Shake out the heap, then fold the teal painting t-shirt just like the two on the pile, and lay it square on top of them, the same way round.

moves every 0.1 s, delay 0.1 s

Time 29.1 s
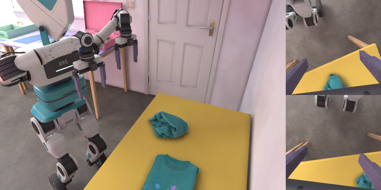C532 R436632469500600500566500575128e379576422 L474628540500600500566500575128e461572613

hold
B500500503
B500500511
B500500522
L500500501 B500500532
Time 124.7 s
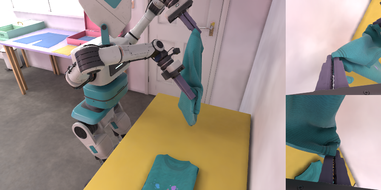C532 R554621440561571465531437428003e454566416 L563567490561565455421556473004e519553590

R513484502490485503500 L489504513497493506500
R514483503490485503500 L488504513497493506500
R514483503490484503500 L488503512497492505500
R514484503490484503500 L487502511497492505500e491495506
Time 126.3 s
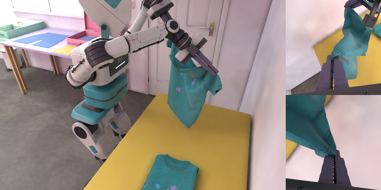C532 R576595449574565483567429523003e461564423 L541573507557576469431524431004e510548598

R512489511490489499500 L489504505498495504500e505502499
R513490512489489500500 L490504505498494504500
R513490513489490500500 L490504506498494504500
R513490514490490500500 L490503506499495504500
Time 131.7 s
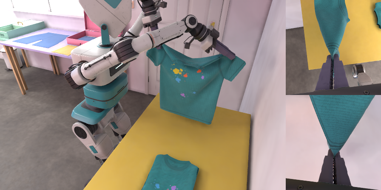C532 R604588478583556496524471593003e482570450 L521591517527595488458500409004e512549596

R498533501 L499532500e508507507
R503513498 L503511499e502502502
R501469499 L501468500e492493493
R496464502 L496465502e491492492
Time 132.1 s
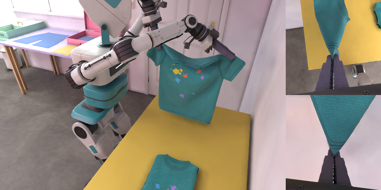C532 R604589478583556496524471592003e482570450 L521592516527595488458500409004e512549597

R498487502 L498487501500500500500
L502500499
hold
hold
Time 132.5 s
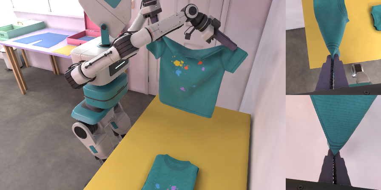C532 R604580479583556496524471593003e483568454 L521583517527595487458500409004e510547595

hold
hold
hold
hold
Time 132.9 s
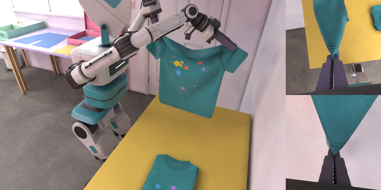C532 R604580479583556496524471593003e483568454 L520583517527595487458500409004e510547595

hold
hold
hold
hold
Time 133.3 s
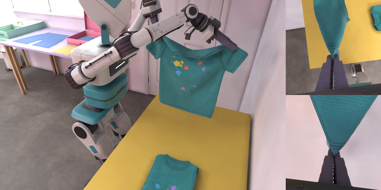C532 R604580479583556496524471593003e482568454 L520583517527595487458500409004e510547595

hold
hold
hold
hold
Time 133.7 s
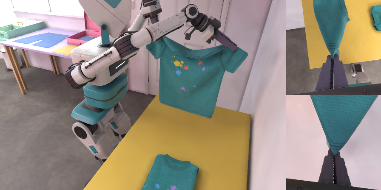C532 R604580479583556496524471593003e482568454 L520583517527595487458500409004e510547595

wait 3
B500500502
B500500513
B500500530
R500500503 B500500546
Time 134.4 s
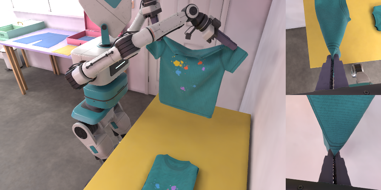C532 R605580483583556499521470593003e484568455 L521583519528595488460500408004e509547596

L500500502 B500500557
B500500560
R500499500 B500500557
B500500547
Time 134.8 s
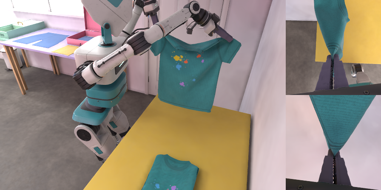C532 R610580514582556513505471595003e495568465 L521583535529595493476500403004e497547607

B500500532
R500500498 B500500514
R500500497 L500500498
hold
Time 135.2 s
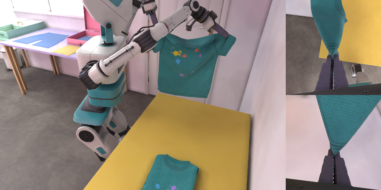C532 R611580529581556519497471596003e501568472 L520583542530595495484500401004e489547614

hold
R500500501
hold
hold
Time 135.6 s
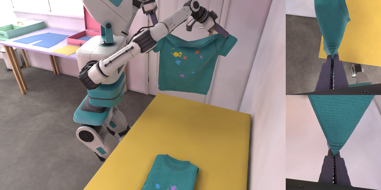C532 R611580528581556519497471596003e501568471 L520583541530595495484500401004e489547613

hold
hold
hold
hold
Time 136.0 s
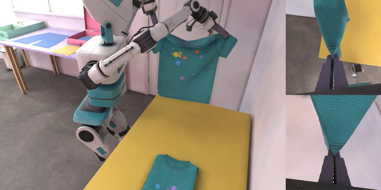C532 R611580528581556519497471596003e501568471 L520583541530595495484500401004e489547613

hold
R505500500502501499500 L509502509500502500500
R511501499503502499500 L517504518500504500500
R514503500504502499500 L520506521500504500500
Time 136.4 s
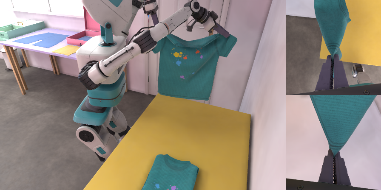C532 R612580527581555519498469595003e501569471 L523583544530595495482500402004e490548615

R512502500504502498500 L519506520500504500500
R510501499504502498500 L517505517500505500500
R511502499504502498500 L517505517500505500500
R511503500504502498500 L516505516500504500500
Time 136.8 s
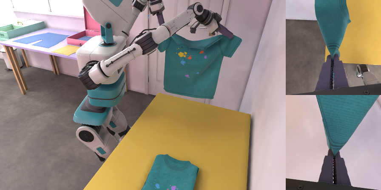C532 R617581527583552520500463593003e503572474 L531586552529595492475500403004e493554622

R510503500504502499500 L515505515501504500500
R508502499504502499500 L513505513501504499500
R507502500504502498500 L512506513500504499500
R507503500504502498500 L510506511500505500500
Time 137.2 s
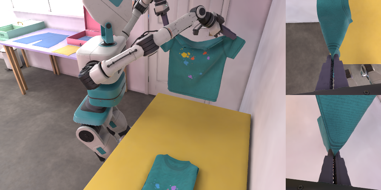C532 R622582527585549521503458591003e504574476 L537588559529595491469500405004e495558627

R507504500504502499500 L509505510500505500500
R507504499504502499500 L508505508500504500500
R505503500504502498500 L506506507500504500500
R504503501504502498500 L504506505500505500500
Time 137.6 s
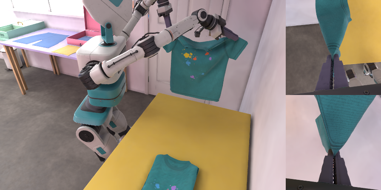C532 R625584527586546521504452588003e505576477 L541591563528595488462500407004e495562631

R503504500503502499500 L503506504500504500500
R503504500502501499500 L502505504500502499500
R502504501 L501505503e497501504
R502505501 L501506502
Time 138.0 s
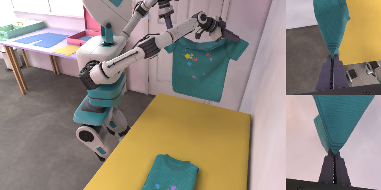C532 R626585528587544521505448585003e506577475 L542594565528595487458500409004e496565633

R502505501 L501506502
R501506500 L501507501500500501500
R500507500 L500507500
R500507497 L498508498
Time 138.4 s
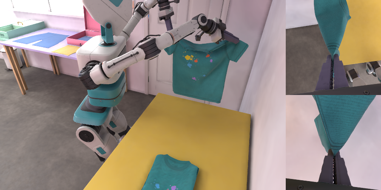C532 R627588528587544521505448585003e506578475 L543597566527595487458500409004e495566635

R498508494 L497509495
R495510489 L495510490
R493512485 L494511486
R491513482 L492512484
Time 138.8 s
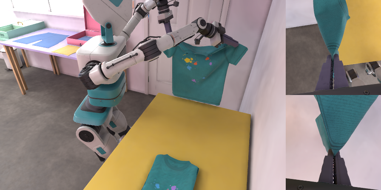C532 R625592524588544521505448585003e506578469 L541601563527595487458500409004e496567635

R491514480 L491513483
R491514481 L491513482
R491515481500500501500 L492513482
R491515482500501502500 L492514484e502495492
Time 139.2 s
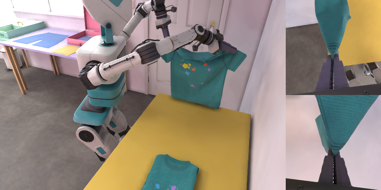C532 R621598516588544521505448585003e505576456 L537607555527595488458500409004e498566632

R492515483500502503500 L492514485500501501500
R492515483 L492513485501501501500
R492515483499501503500 L492513484501500501500
R491515482499501503500 L492514484501500501500
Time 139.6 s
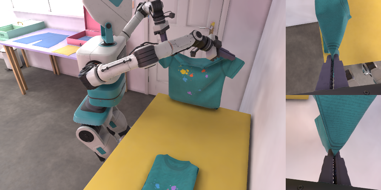C532 R618605508587546519508449585003e503576447 L534613548526596488457501410004e500564628

R491515483500501503500 L492514485501500501500
R492516483500501503500 L492514484
R492517482499502503500 L492515483501500501500
R491517482499502503500e493499487 L491515483
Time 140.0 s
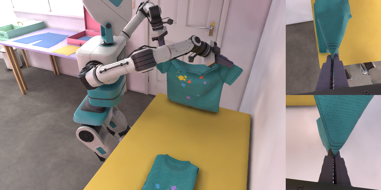C532 R614612500585550517512450586003e500577440 L531619541525596490457502410004e503562623

R491516482 L491515484501500501500
R491516482500501502500 L491515484
R492518481500501503500 L492516483501500501500
R492518481499501503500 L492516482
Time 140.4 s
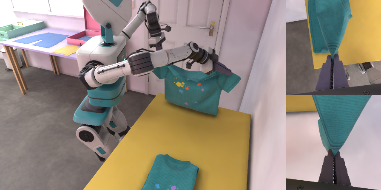C532 R610620492583553515516451586003e498578434 L527626533524597492458503409004e506561615

R491517481499502503500 L491516482501500501500
R490517482500502503500 L490516482e504496479
R491518481500501503500 L491516482500500501500e503496478
R491519480500501503500 L491516482501500501500
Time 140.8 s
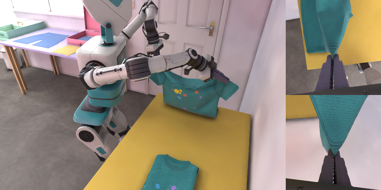C532 R606627484581557513520452586003e495580427 L523633525523597493458504409004e509560606

R491519480499501503500 L491517482
R490519481499501503500 L491517481501501501500
R490519480500502503500 L491517481
R490520480500502502500 L490518480500500501500
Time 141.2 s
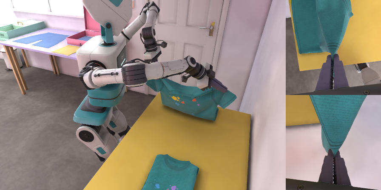C532 R602636475579560511523454586003e492583421 L519641517521598495457505410004e511559595

R491518481499501502500 L490517481501500501500
R495511489 L494510489
hold
R500500500
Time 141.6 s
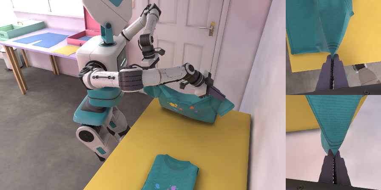C532 R599642468578562510525455586003e489586416 L516647511520598496457506410004e513560585

hold
hold
hold
L500500500
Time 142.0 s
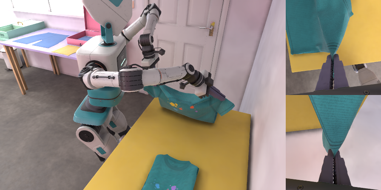C532 R599642468578562510525455586003e489586416 L516647511520598496457505410004e513560585

hold
hold
hold
hold
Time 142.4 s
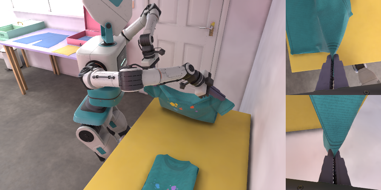C532 R599642468578562510525455586003e489586416 L516647511520598496457505410004e513560585

hold
hold
hold
hold
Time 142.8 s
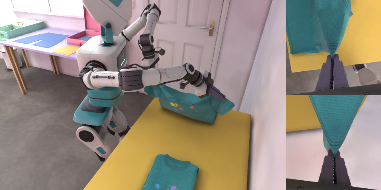C532 R599642468578562510525455586003e489586416 L516647511520598496457505410004e513560585

hold
hold
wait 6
R500500501
R501500502 L500500501500499500500 B500500498
